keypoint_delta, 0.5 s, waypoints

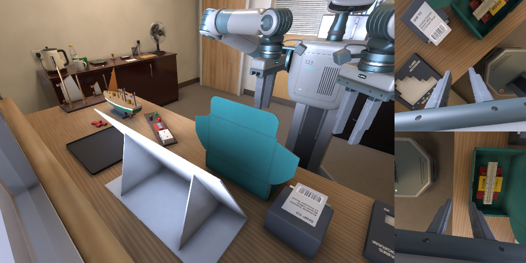R 222 291 642, 0 100 0, -75 0 -66, 40. L 382 280 437, 1 100 0, -20 0 98, 40. Base. Camera 492, -1 52 85, 100 1 0

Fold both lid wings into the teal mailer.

R360463468495500502499499498 L380467452532501495463500501 B500500500
